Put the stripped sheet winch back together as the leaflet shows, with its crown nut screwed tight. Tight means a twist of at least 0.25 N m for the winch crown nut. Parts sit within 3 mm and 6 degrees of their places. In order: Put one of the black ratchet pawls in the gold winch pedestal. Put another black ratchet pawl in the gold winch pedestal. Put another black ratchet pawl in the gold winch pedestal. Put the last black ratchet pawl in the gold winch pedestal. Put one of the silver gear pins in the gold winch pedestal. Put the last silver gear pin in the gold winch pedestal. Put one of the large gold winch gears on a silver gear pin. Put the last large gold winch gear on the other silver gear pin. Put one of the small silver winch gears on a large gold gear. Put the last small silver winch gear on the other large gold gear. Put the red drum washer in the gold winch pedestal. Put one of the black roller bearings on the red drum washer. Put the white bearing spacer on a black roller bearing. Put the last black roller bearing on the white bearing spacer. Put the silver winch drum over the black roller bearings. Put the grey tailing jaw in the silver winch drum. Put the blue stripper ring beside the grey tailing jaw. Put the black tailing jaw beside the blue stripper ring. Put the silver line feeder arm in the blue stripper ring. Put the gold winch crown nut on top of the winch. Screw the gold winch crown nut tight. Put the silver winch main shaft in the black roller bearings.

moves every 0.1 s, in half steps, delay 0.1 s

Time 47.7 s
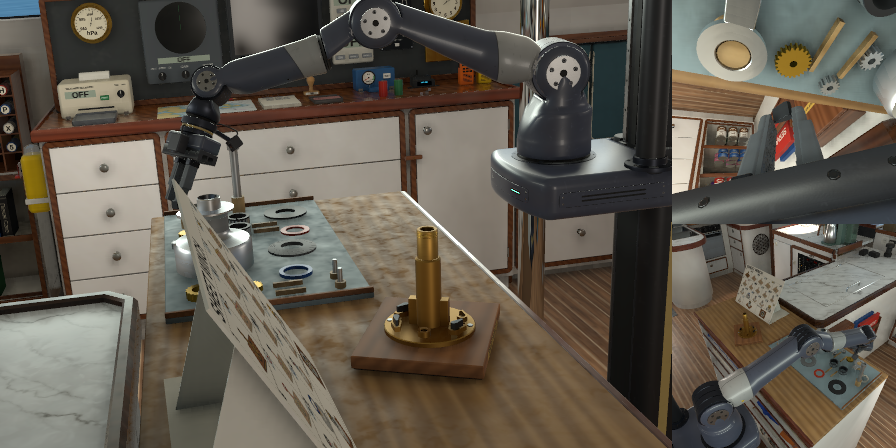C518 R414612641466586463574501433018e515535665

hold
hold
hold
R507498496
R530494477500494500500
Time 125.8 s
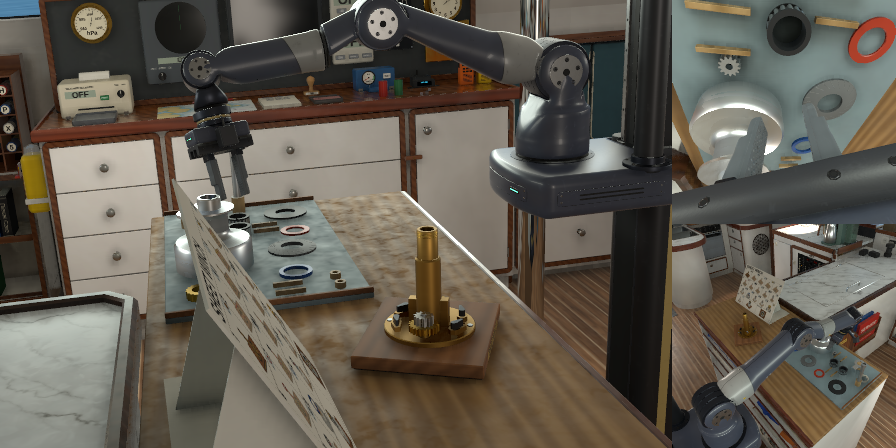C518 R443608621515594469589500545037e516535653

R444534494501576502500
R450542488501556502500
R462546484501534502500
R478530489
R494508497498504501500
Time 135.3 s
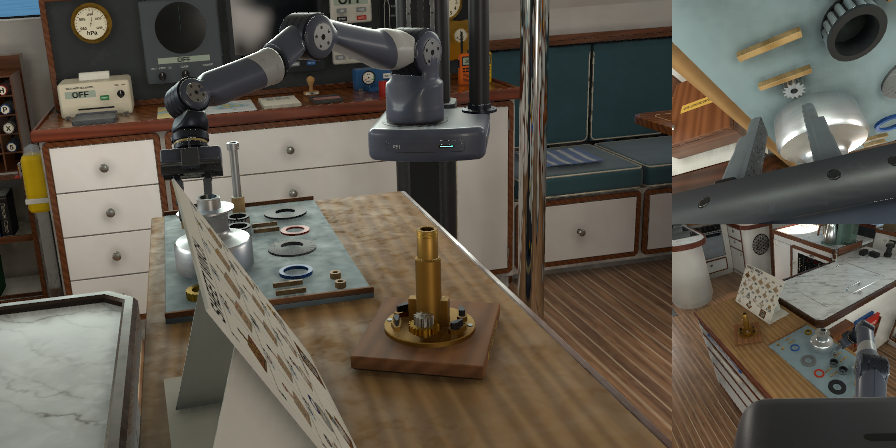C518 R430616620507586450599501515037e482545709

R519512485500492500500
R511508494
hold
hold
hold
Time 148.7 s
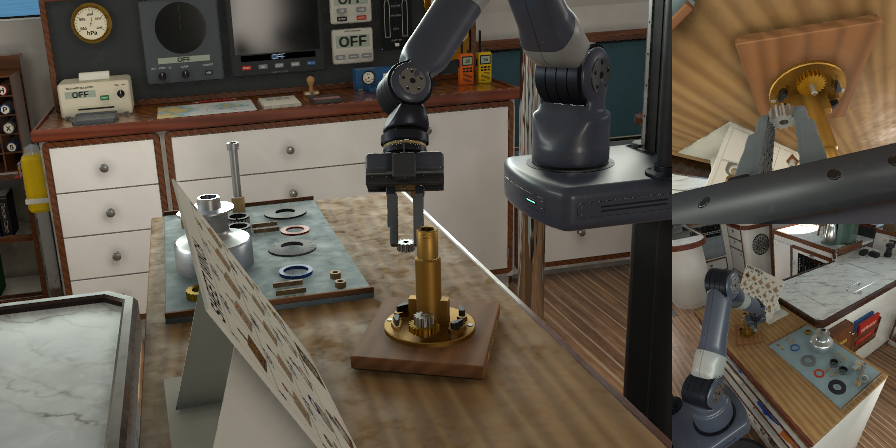C518 R517604534494586450599501489022e564494605

R534520454500496500500
R536528453
R526534468498498501500
R511534487
R504522498
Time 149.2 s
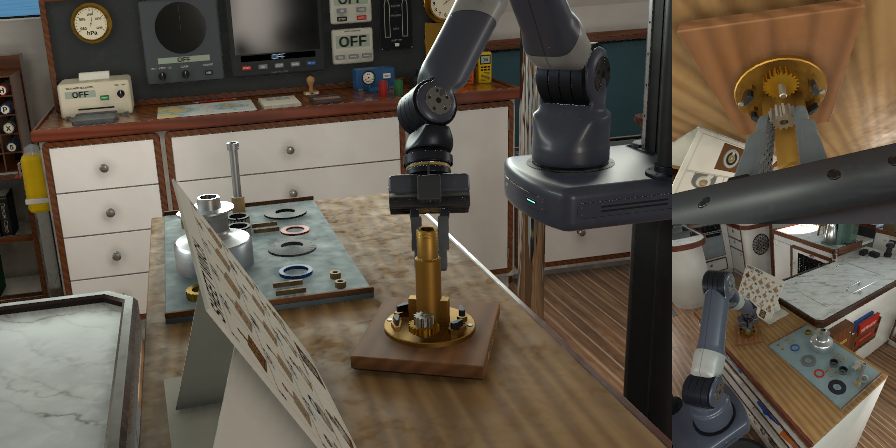C518 R525612523495586450600501492022e564499597

R503506501500500500500
R501498502
hold
hold
R501502502
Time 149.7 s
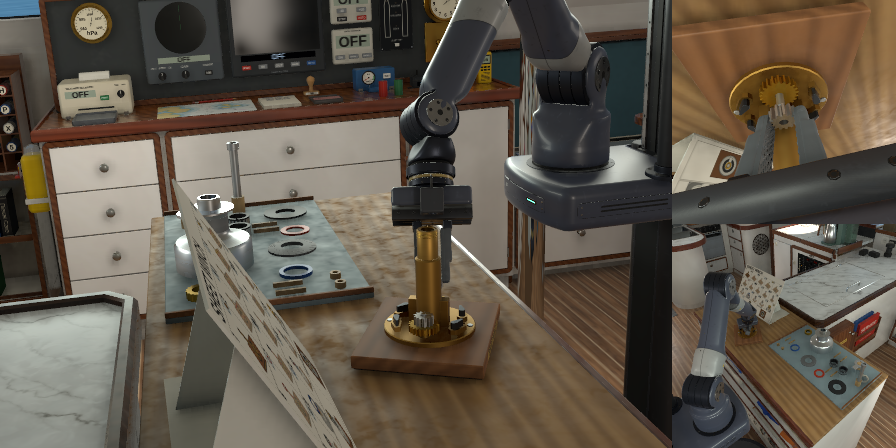C518 R525614522495586450600501491022e564500596

R501504502
R501508502
R501512502
R501514502
R501512502
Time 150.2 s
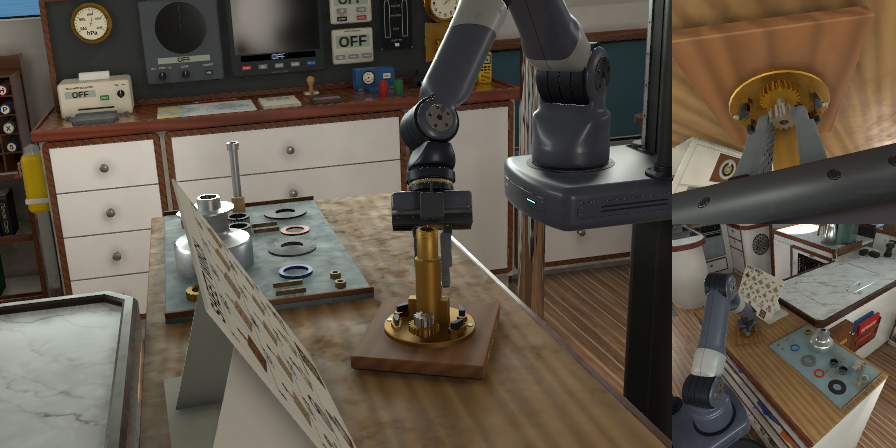C518 R525617522495586450600501491022e563502595

R501510502
R501510502
hold
hold
R502500504500500500512
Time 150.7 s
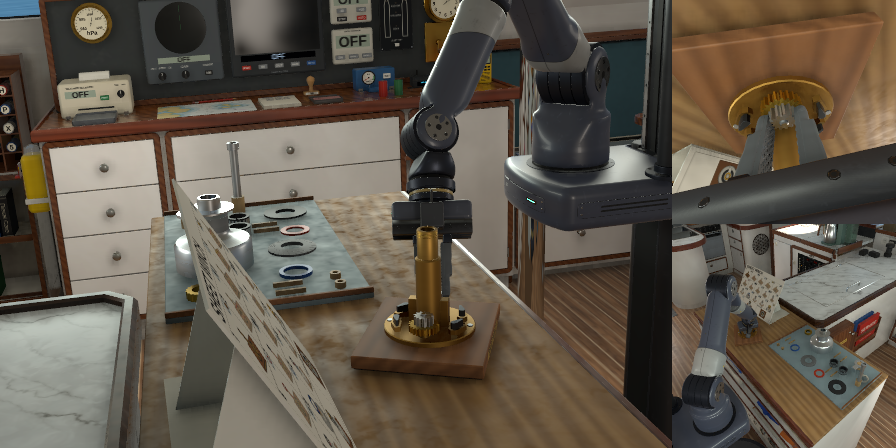C518 R525619522495586450600501491022e562503594

hold
hold
hold
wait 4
R500496504
R501496506
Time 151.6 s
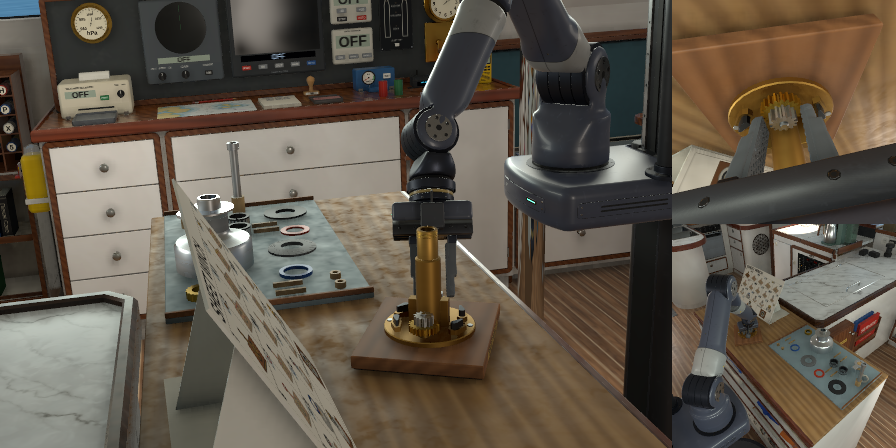C518 R525619522495586450600501491034e562503594

hold
hold
R494472515
R486448533
R472454565500498500500
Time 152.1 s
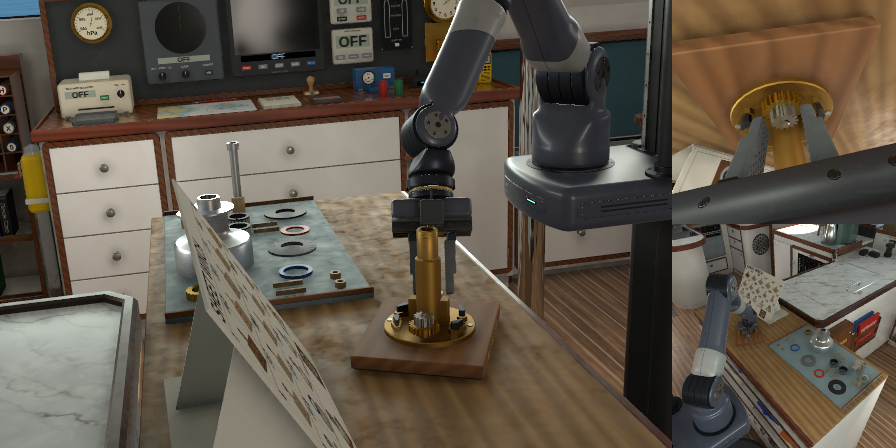C518 R524615525495586450600501491034e563499598

R458472594500494500505
R451482606500492500500
R452488608500492500505
R452490608500492500500
R452492608499492498506
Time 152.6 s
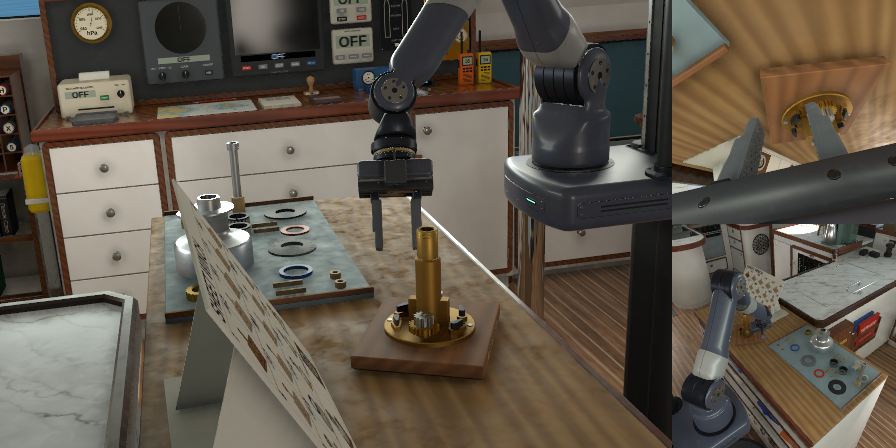C518 R512609551498586449600501497044e557493615

R450496609499492498500
R452498608500492500506
R452498608500492500500
R451500606498492501506
R450502609498492501500
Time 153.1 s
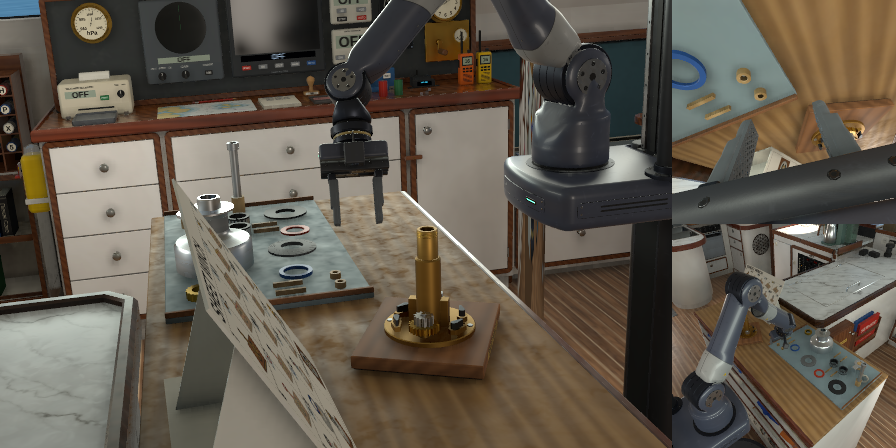C518 R498608580502586448600501505060e548494630

R452502608500492500506
R452504608500490500500
R451506606500490500500
R451508606500492500500
R451510606500492500500
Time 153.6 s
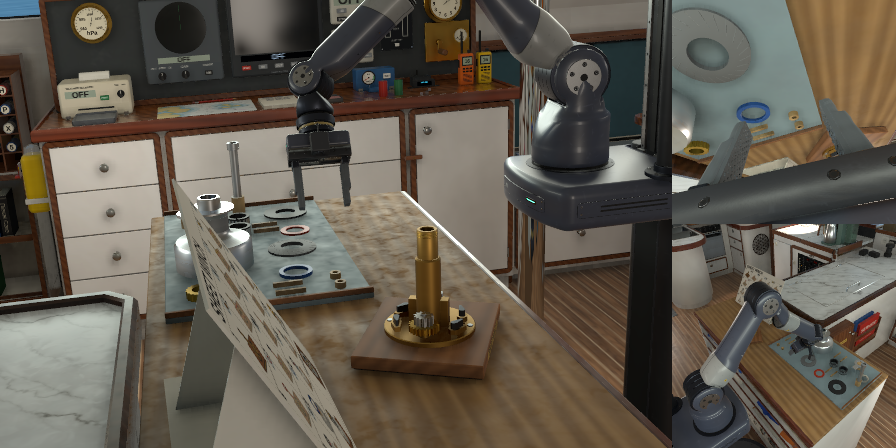C518 R484609610507585448599501514068e539500646

R454514603500494500500
R457520596500496500500
R467532573
R478538548
R492524523
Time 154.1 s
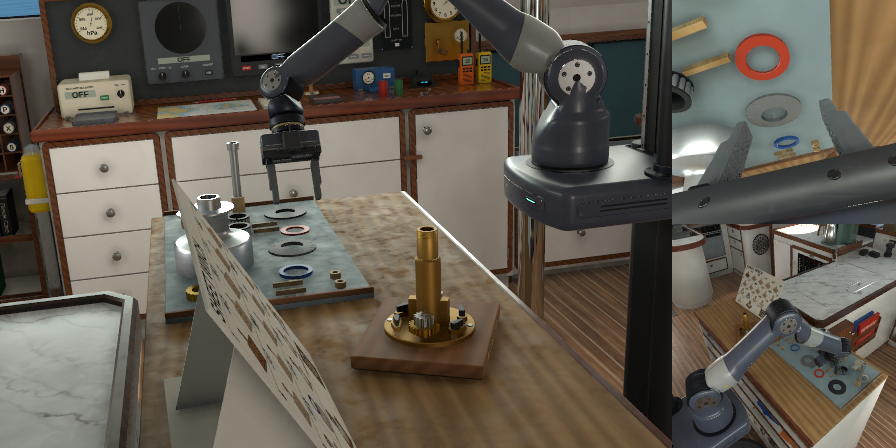C518 R472616635509585448598500518068e531512658

R498508505
hold
hold
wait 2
R502498499500498500500
R504498498
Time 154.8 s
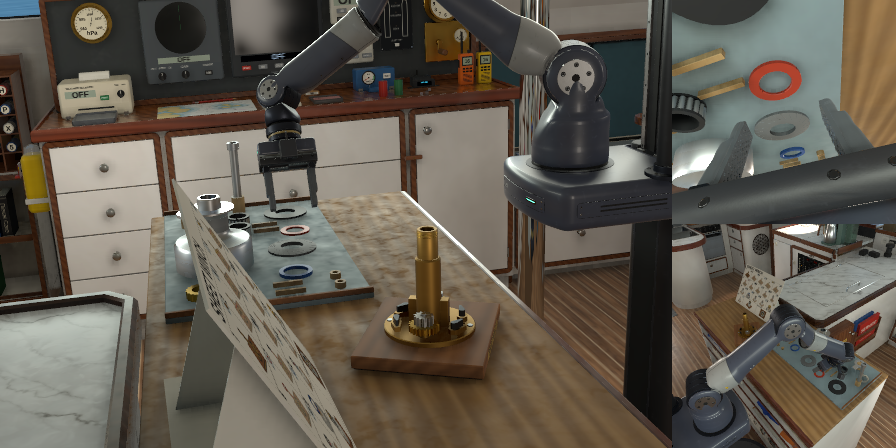C518 R471618637509585448598501518068e530513658

hold
hold
hold
R500524500
R500548500
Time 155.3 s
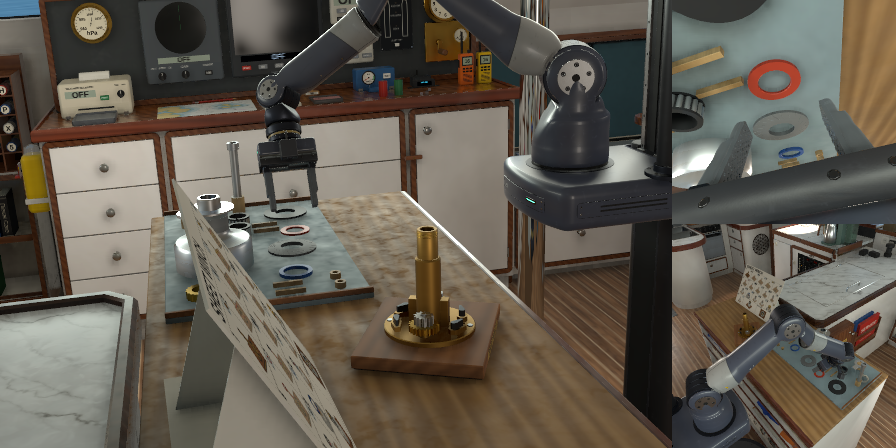C518 R471620636509585448598501519068e529514658

R500550500
R501534502
R503516501
R503504501
hold
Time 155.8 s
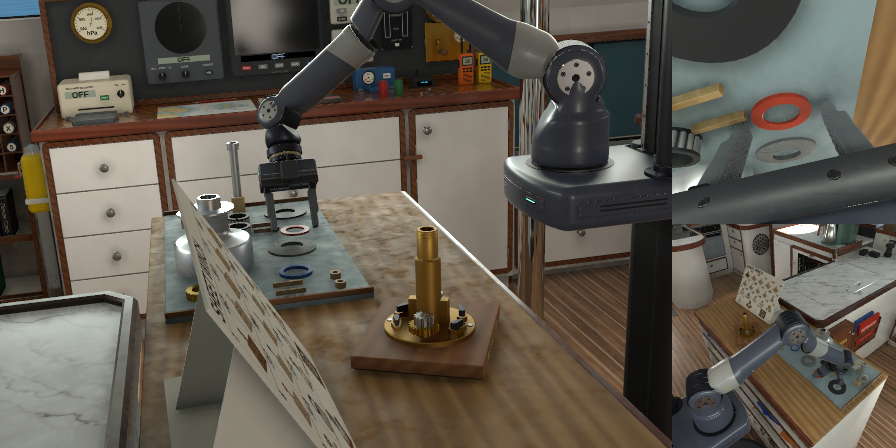C518 R471628636510585448598501519068e526519659

R502498499500500500493
hold
R503498501500500500493
hold
R501498502501500502493
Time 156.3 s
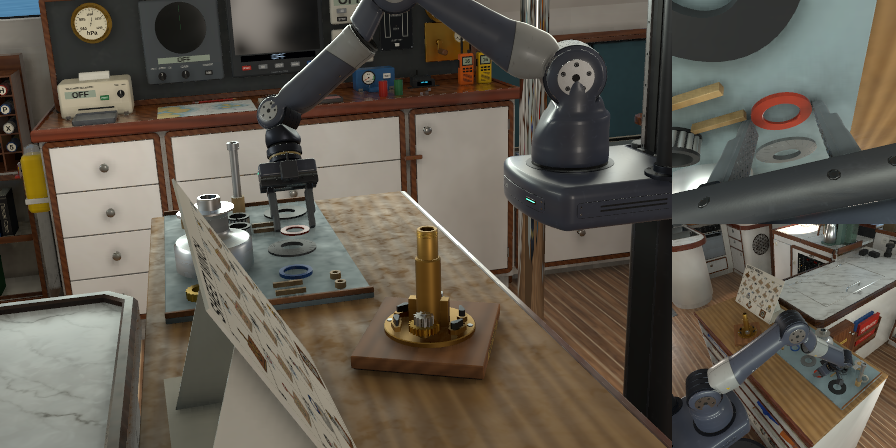C518 R471628636510585448598500519056e526519659

hold
hold
hold
R508472485500500500493
R518444465500500500504
R529436436500496500500
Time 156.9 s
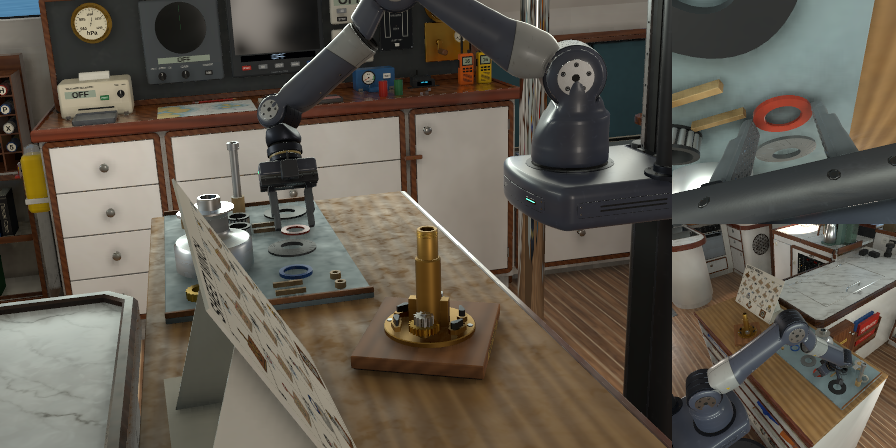C518 R473622633509585448598501519053e529514656

R537444414499490498500
R543450399500486500500
R546454400498484501500
R546456400497484499500
R545458398499484498500
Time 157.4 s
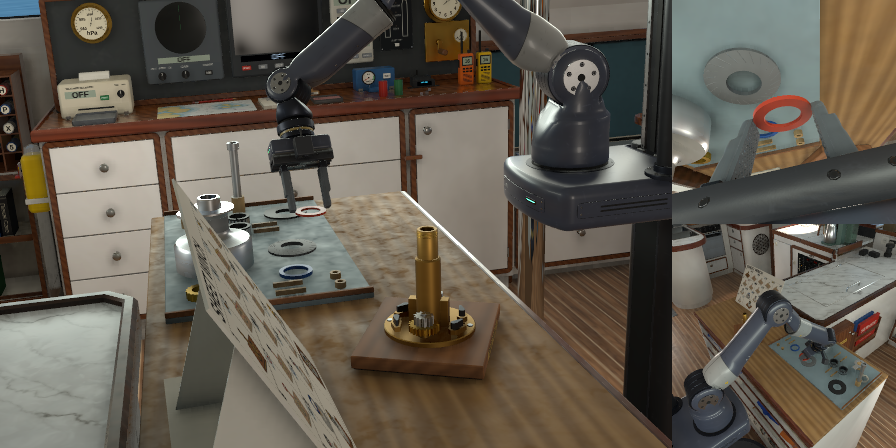C518 R484609606515585450595501531053e538502642

R545460398500484500500
R546460397498484501500
R546460397498484501500
R545462398500484500500
R545464398500482500500
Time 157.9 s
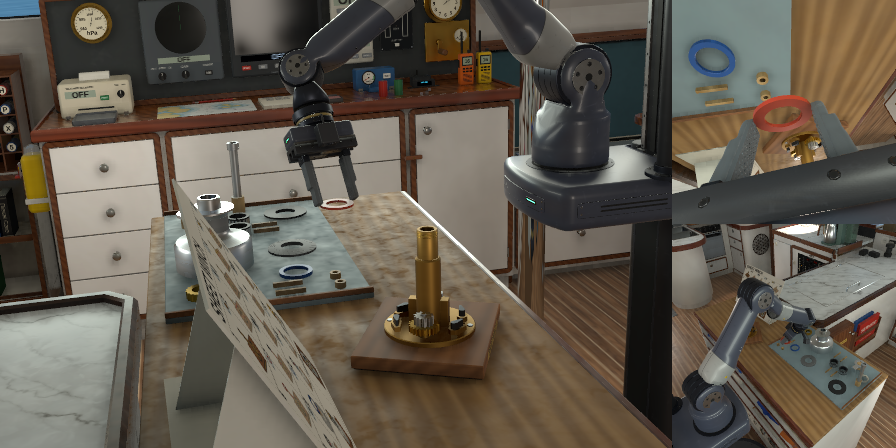C518 R495600580522585452590501544053e546497627

R546464395500482500500
R546466395497484499500
R546468397497484499500
R546468397500484500500
R546468395500484500500
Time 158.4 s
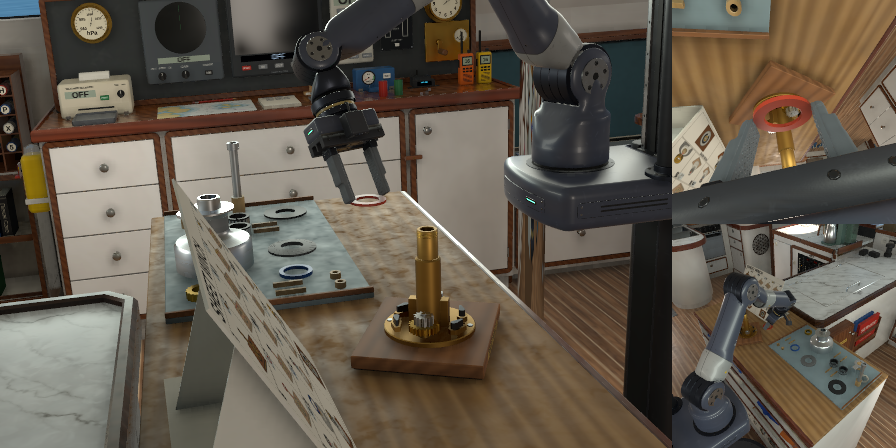C518 R507590551530585457582501558053e552497613

R546472395498484501500
R546476397498484501500
R544480401499488498500
R541486407499492498500
R530506434
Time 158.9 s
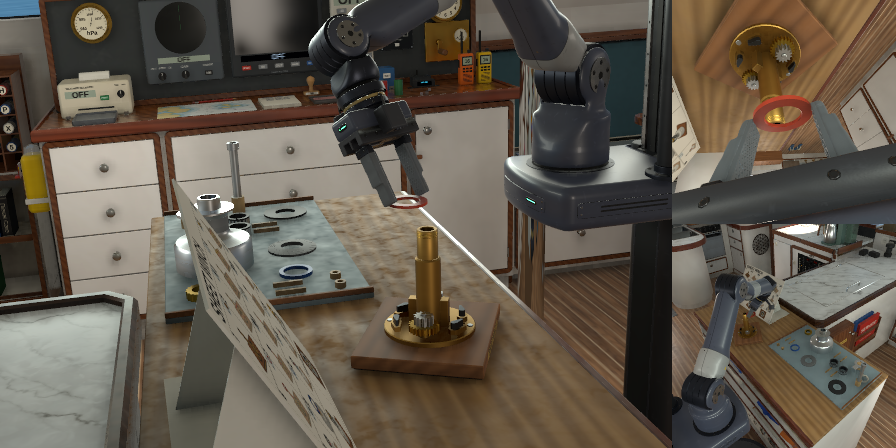C518 R521584519536585462572500569053e556504598

R519522460
R508518482498500501500
hold
hold
hold
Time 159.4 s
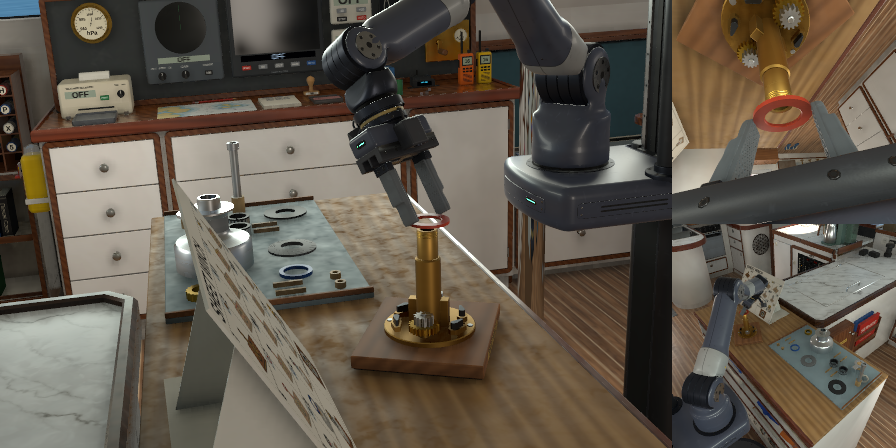C518 R523588513536585462572501569053e556507594

hold
hold
R501498506
hold
R500498504
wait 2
R500504500
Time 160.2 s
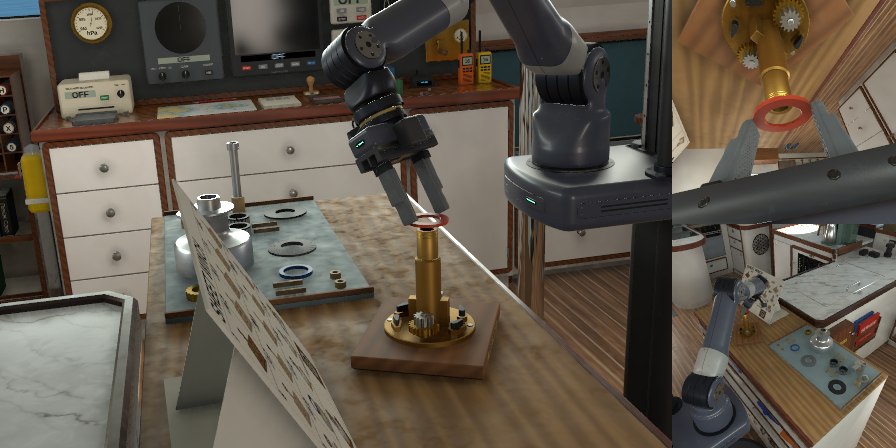C518 R523588514536585462572501569053e556507595

R502510499
R502514499
R501514502
R501522502
R502530504
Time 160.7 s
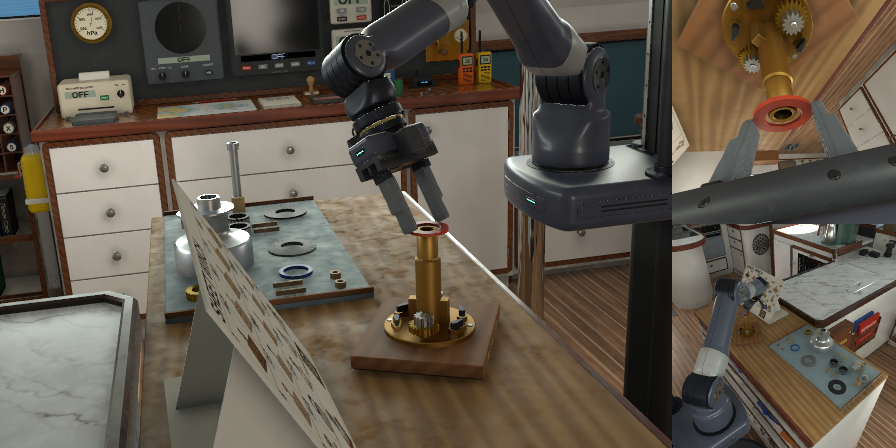C518 R523591513536585462572501569053e555509594

R502534504
R501532502
R501524502
R502520504
R502524504
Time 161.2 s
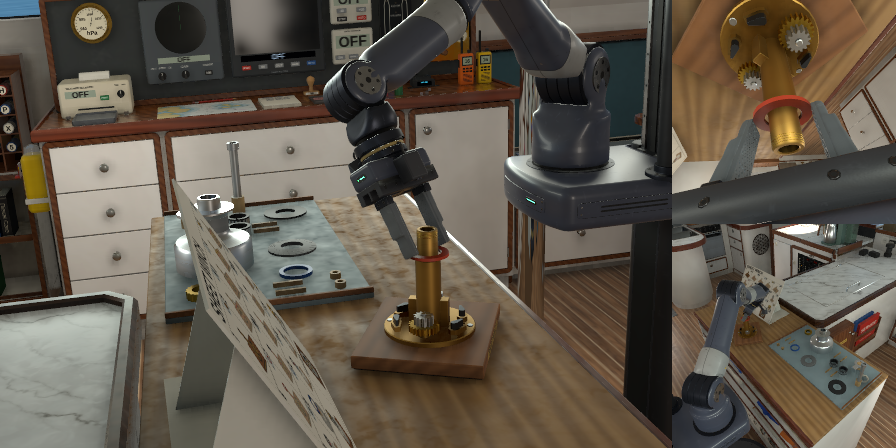C518 R523600513536585462572501569053e553512592

R501532502
R501536502
R502538504
R502536504
R501534502
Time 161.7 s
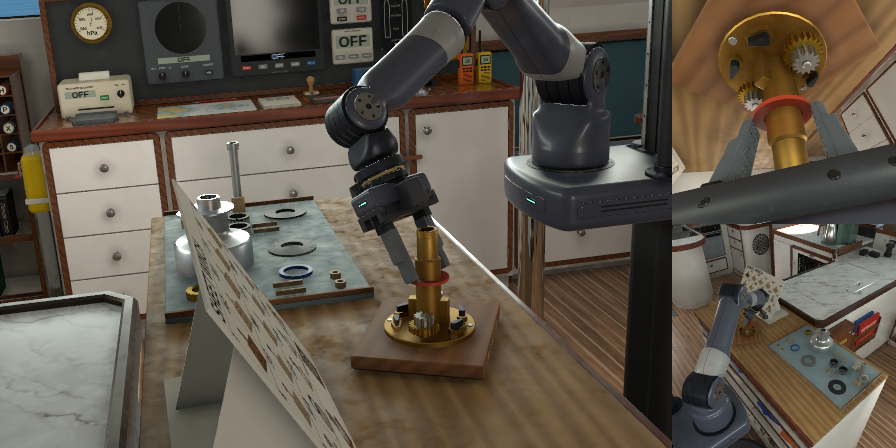C518 R523610513536585462572501569053e551517590

R501524502
R502512504
R502504504
hold
hold
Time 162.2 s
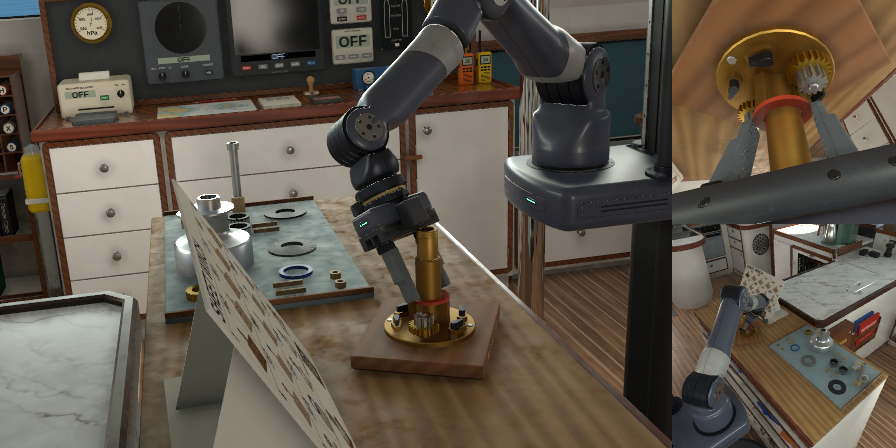C518 R523614514536585462572501569053e551519589

R501500502500500500513
hold
hold
hold
hold
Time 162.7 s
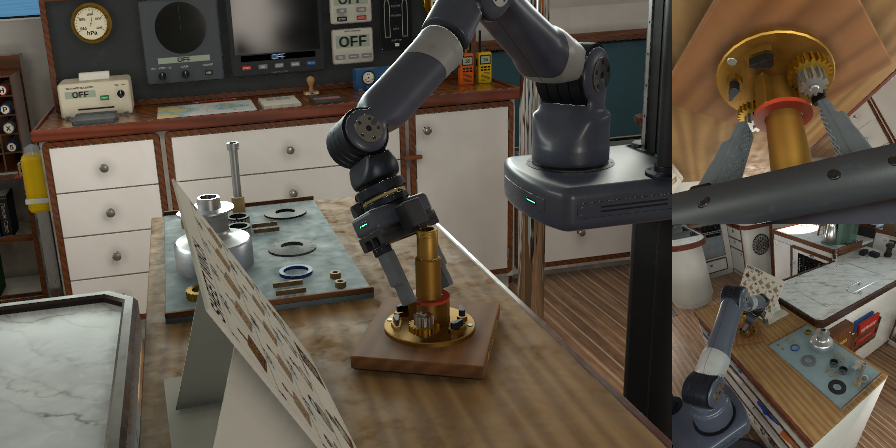C518 R523615513536585462572501569066e551519589

hold
R487474523
R472456549501500502500
R452460579505504504500
R440478599508506507500
R430486609509508509500
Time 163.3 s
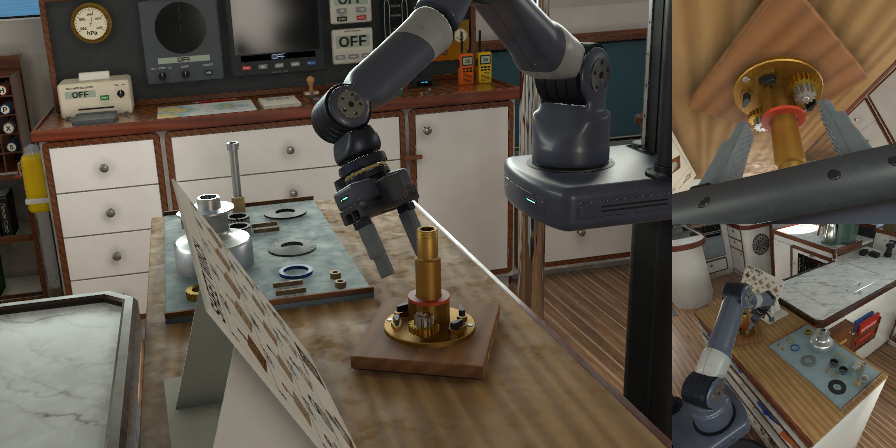C518 R513608529532587464574501568066e548512598

R427490613512508509497
R429494612515508510500
R429496612516510512500
R429498612513510511500
R430500613513510511500
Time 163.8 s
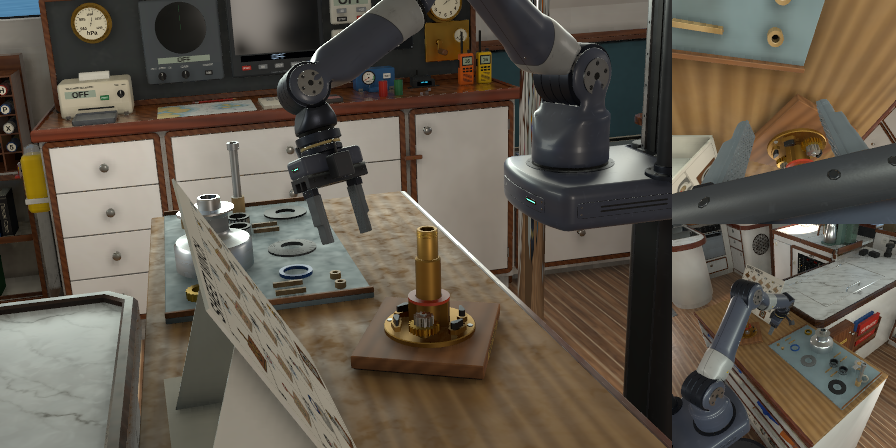C518 R492606559520594472579501561063e543507612

R432502613515510510500
R429502612515510510496
R429502612515510510500
R428504614516510509500
R431506611516508509500
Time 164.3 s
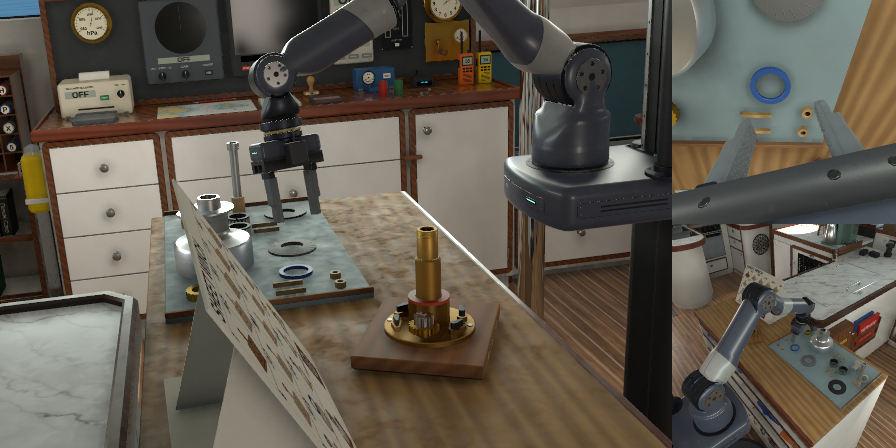C518 R470608593509598485585500552059e536508624

R431508611515508510500
R430508613515510510500
R429510612515510508500
R431516608515508506500
R436522603510506506500
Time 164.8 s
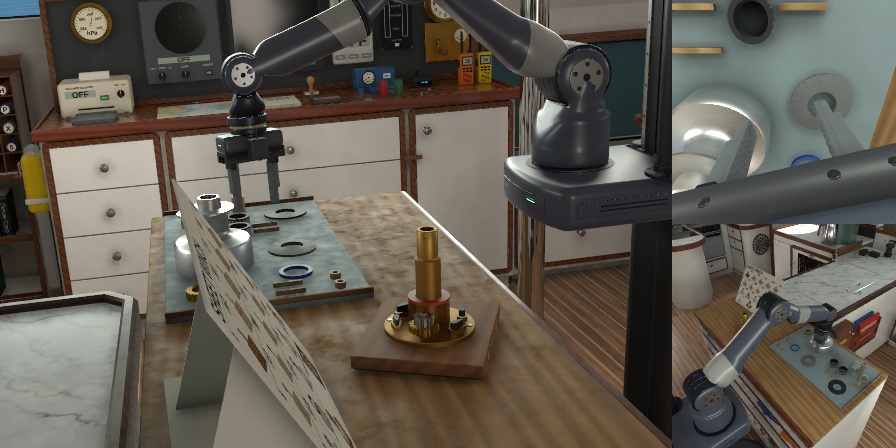C518 R452611621502600497589500546059e528517635

R452530579507504505500
R468538554
R486526524
R497508506
R502498499
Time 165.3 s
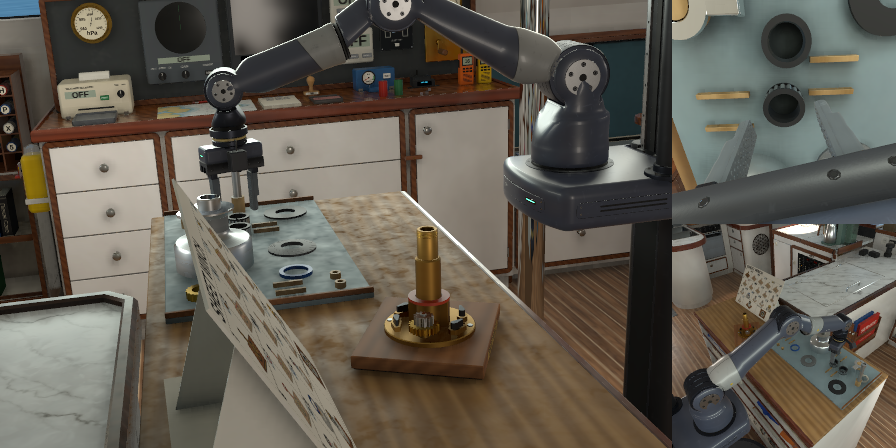C518 R444617634500600500590500544059e522526641

hold
hold
hold
R502498499
hold
R502498499
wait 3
R503520501
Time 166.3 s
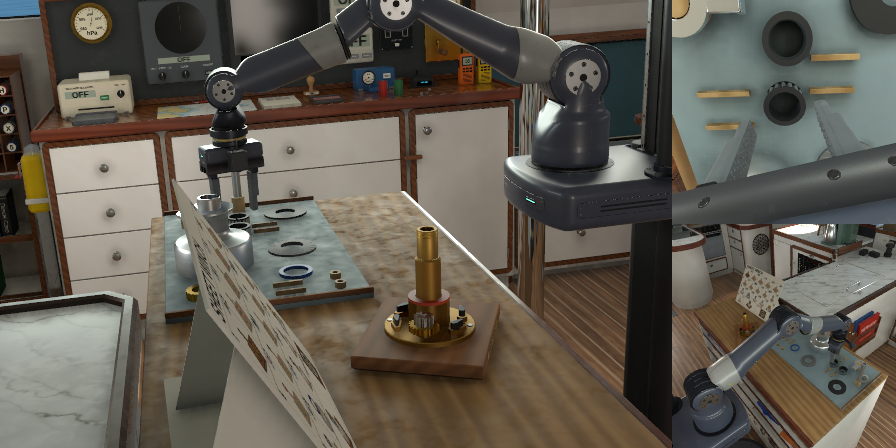C518 R444618633499600500590501544059e523526641

R503542501
R503542501
R503528501
hold
R503504501
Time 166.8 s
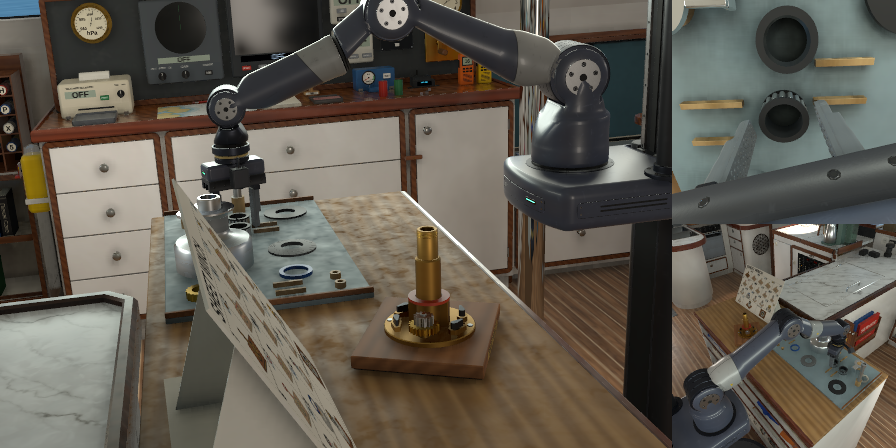C518 R445626633500600500590500544059e521530640

hold
R501498502500502500493
R501498502
hold
R503498501500500500493
hold
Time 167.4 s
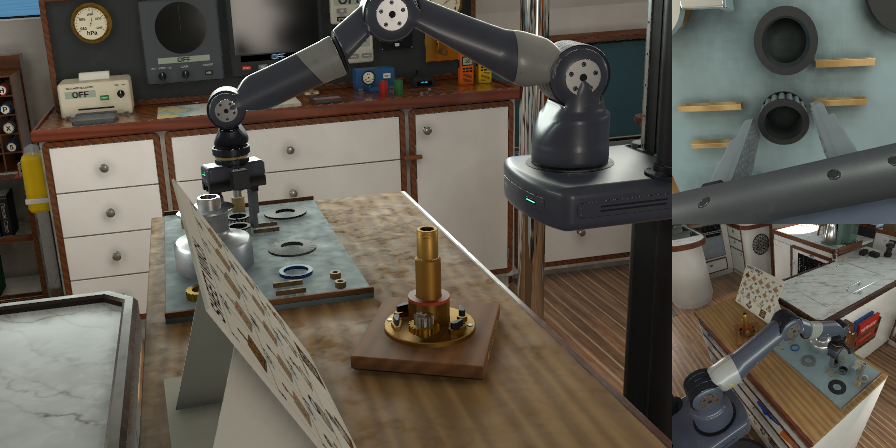C518 R445626633500600500590500543048e521530640

R502498499500500500493
hold
R501498502
hold
hold
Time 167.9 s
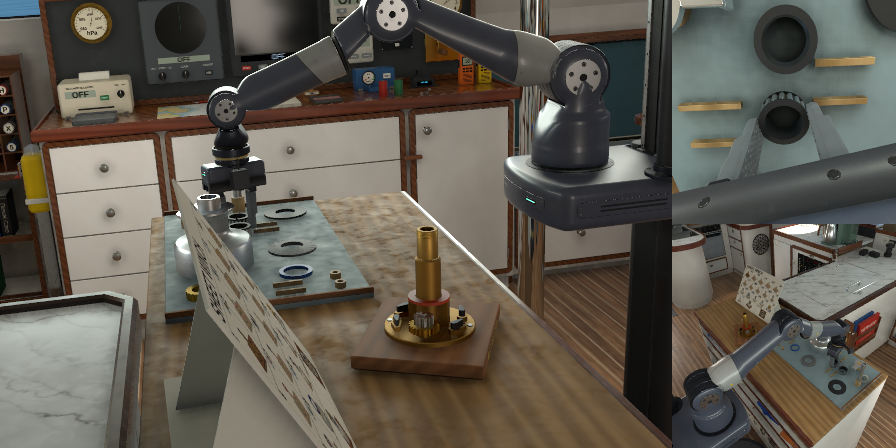C518 R445626633500600500590500543044e521530640

hold
R512470484499498503500
R526442463
R543436438500492500500
R559444416501486497500
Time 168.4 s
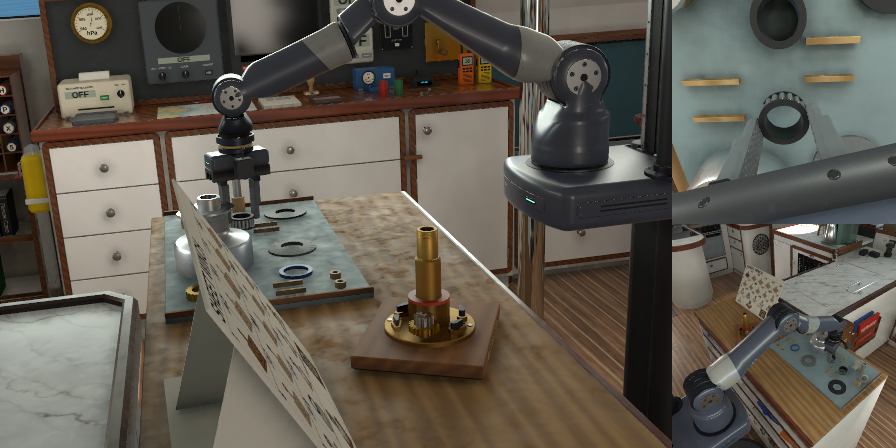C518 R450617626499600500589501546044e526520637

R565450403501482497500
R566454400500480500500
R565456403500478500500
R567458402499476498500
R567460402499476498500
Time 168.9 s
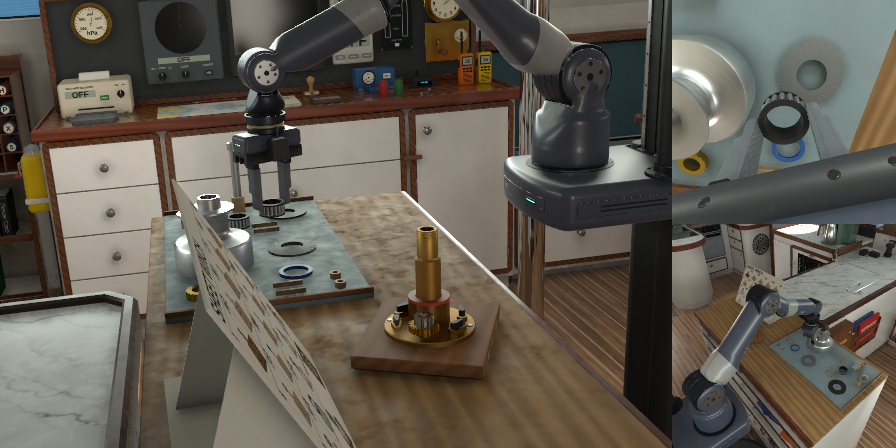C518 R469604595499600500576500565044e538506624

R568460399499476498500
R566462400500476500500
R566464400500476500500
R567466402499476498500
R567466402499476498500
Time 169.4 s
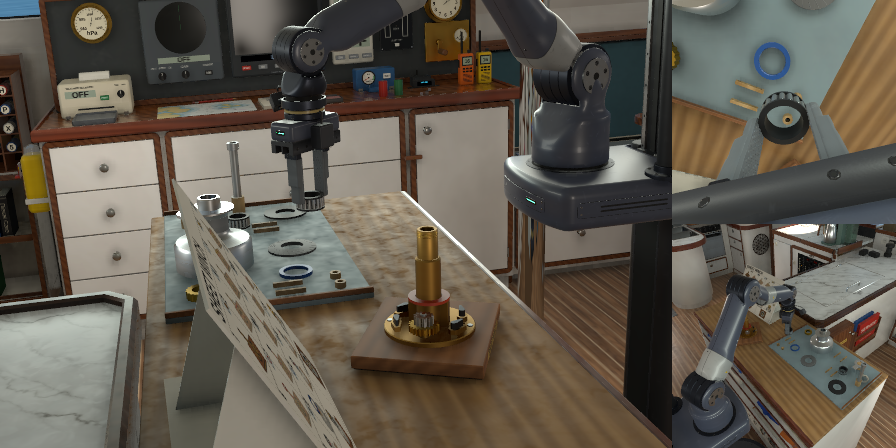C518 R486595570500600500561500579044e550500612

R568466399499476498500
R568466399498476501500
R569468401498476501500
R567470402500478500500
R568472399499478498500
